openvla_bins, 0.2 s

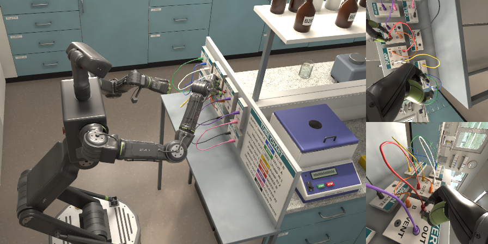R 182 -147 1859, 77 26 59, -32 -63 70, 6, tips 18 33 123, 15 63 126, 7 45 62, -10 43 56, -22 41 51. L -93 -167 2050, 25 -3 97, -93 -29 23, 11, tips 15 -28 125, 15 -65 125, 7 -44 74, -10 -40 66, -22 -39 60. Base. Camera 1373, 7 -75 -66

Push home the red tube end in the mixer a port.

120 131 126 137 148 111 20 126 127 129 128 128 128 128 128 130 128 128 131 127 127 128 128 128 128 128 128 128 30 128 128 128 128 128 128 128 128 128 128 128 128 128 128 128 128 128 128
